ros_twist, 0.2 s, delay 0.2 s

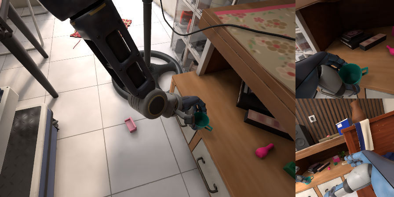R 526 -324 450, 56 77 -29, 82 -55 13, 81, tips 13 -10 103, 18 89 104, 3 90 105, -11 90 102. L 844 -8 299, 41 -42 -81, -76 -64 -6, 45, tips 11 -8 105, 17 -67 105, 3 -64 105, -10 -59 102. Camera 621 -202 748, 16 57 -81, 96 -27 0

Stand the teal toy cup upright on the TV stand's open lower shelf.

right_twist: {linear: {x: 0.000, y: 0.000, z: 0.000}, angular: {x: 0.00, y: 0.00, z: 0.00}}
right_gripper: {position: 0.081}
right_thumb: {thumb_x: 0.000, thumb_y: 0.000, thumb_z: 0.000}
right_index: {index_x: 0.000, index_y: 0.000, index_z: 0.000}
right_middle: {middle_x: 0.000, middle_y: 0.000, middle_z: 0.000}
right_ring: {ring_x: 0.000, ring_y: 0.000, ring_z: 0.000}
left_twist: {linear: {x: 0.081, y: -0.013, z: -0.021}, angular: {x: 0.00, y: 0.00, z: 0.00}}
left_gripper: {position: 0.030}
left_thumb: {thumb_x: 0.000, thumb_y: 0.000, thumb_z: 0.000}
left_index: {index_x: 0.000, index_y: 0.000, index_z: 0.000}
left_middle: {middle_x: 0.000, middle_y: 0.000, middle_z: 0.000}
left_ring: {ring_x: 0.000, ring_y: 0.000, ring_z: 0.000}
